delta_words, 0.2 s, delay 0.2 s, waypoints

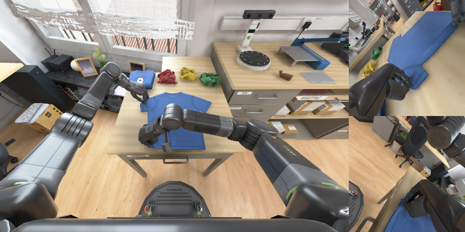R -112 527 226, -1 100 0, -100 -1 -1, 0, tips 13 45 121, 17 57 125, 3 55 124, -12 51 122, -27 53 109. L -196 523 495, -1 100 7, -100 -1 -1, 0, tips 15 -49 120, 21 -58 125, 4 -57 125, -12 -53 122, -28 -55 109. Base. Head 0 49. Camera 1324, 0 80 59, 100 0 0

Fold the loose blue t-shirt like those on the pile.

R right 3 up 12 tipleft 4t506526486i504479491m501492497r500500500l500499500 L right 14 up 38 tipright 1t505477487i499520491m500510496r500500500l500500500 B500500500 E504501
